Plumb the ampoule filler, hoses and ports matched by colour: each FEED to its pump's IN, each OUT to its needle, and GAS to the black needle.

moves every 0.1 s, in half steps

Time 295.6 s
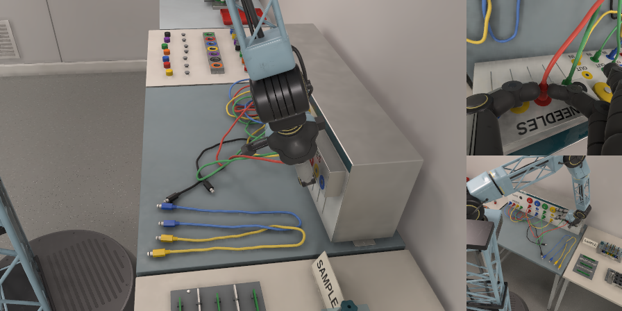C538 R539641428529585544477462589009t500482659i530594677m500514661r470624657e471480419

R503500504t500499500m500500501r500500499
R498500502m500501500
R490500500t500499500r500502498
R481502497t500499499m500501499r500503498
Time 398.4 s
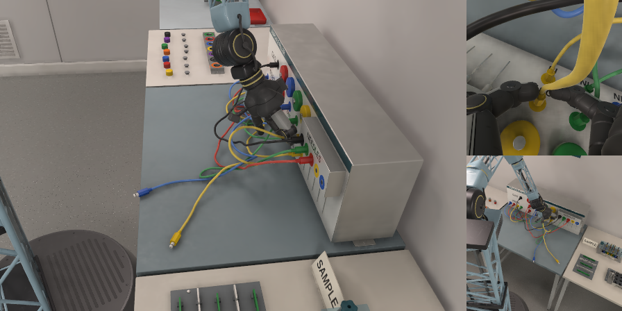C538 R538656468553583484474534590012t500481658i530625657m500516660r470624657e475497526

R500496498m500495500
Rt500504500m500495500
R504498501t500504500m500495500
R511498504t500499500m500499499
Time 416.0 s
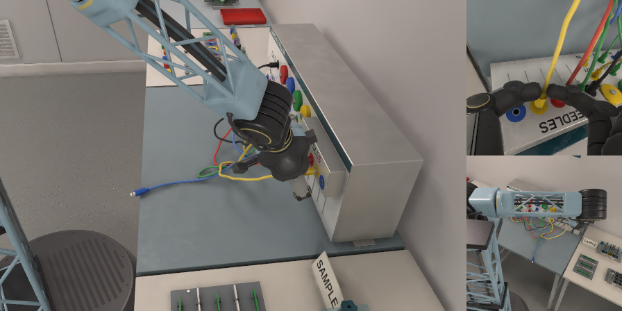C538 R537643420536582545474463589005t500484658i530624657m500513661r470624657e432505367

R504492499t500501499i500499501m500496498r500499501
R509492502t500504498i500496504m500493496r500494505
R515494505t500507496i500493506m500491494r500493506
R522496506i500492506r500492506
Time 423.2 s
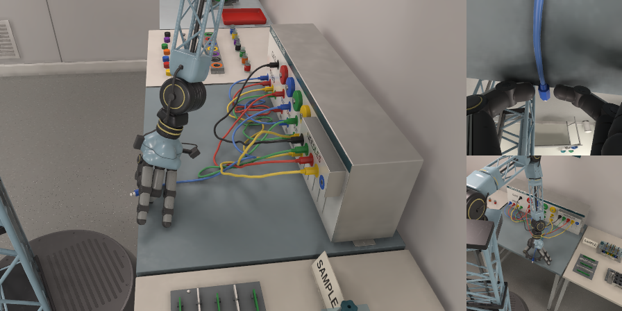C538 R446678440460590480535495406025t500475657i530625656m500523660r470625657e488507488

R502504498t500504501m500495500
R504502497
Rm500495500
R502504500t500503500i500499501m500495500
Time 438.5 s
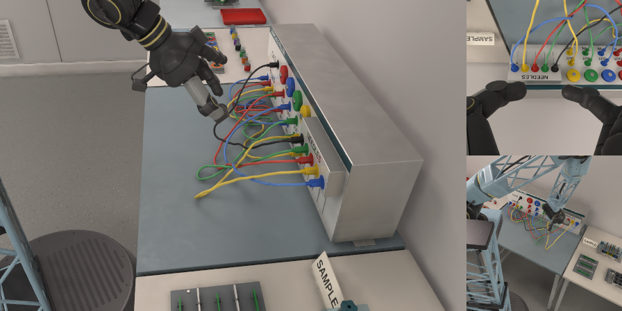C538 R495605428562578513485495599048t500463658i530624657m500535660r470625657e423443390

hold
hold
hold
hold
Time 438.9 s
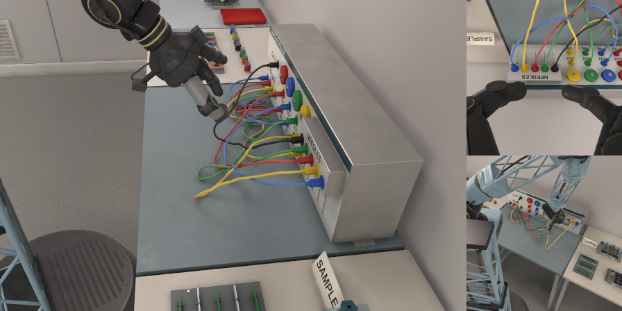C538 R495605428562578513485495599048t500463658i530624657m500535660r470625657e423443390

done
